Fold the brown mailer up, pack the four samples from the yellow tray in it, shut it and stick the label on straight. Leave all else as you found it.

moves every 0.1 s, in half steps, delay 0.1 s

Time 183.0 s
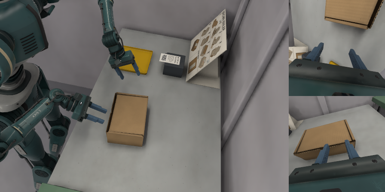C546 R477729433591539490489500401048e386708376 L507722499550586491415551513074e456645572

L557502605495504470496
L557502607495502470500
L557500605495502468495
L555500605495502468500
L555502603495502470496
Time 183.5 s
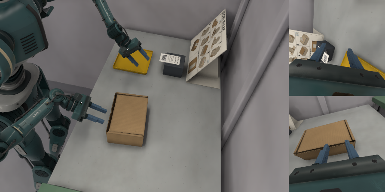C546 R477728433591539490489500401048e386708376 L522722528573567485434574512064e438647585

L552504595495502472500
L548504585495502472494
L542510571495502480500e482536500
L540518561498500488500e496538492
L529514537500500494500e500530492
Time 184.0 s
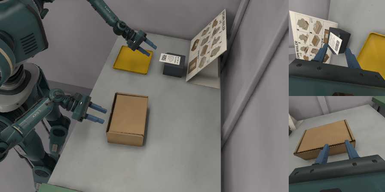C546 R477728433591539489489500401048e386708376 L535724552585548481453588510054e432656587

L510508516e500514496
L502500502e502504498
Le504502498
hold
hold
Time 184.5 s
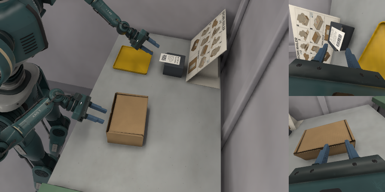C546 R477728433591539489489500401048e386708376 L538726555586547481454588510054e432658586

L506506498
L516518494500500500503
L526528491
L534528491500498500494
L536522491
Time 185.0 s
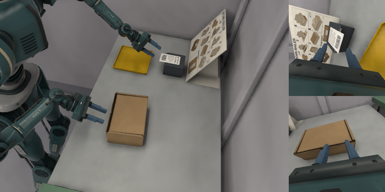C546 R477729433591539489489500401048e386708376 L542730554586547481454588510057e436663582

L536512491
L526504493
L512500498
hold
L500502500500500500460
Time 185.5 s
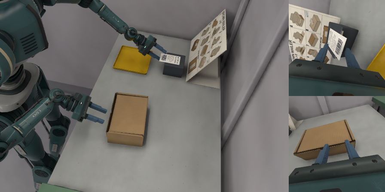C546 R477728433591539489489500401048e386708376 L549732552586547482454588510050e440666578

L500500500500500500460
L500500500500500500460
L500498500500500500460
L500500500
hold
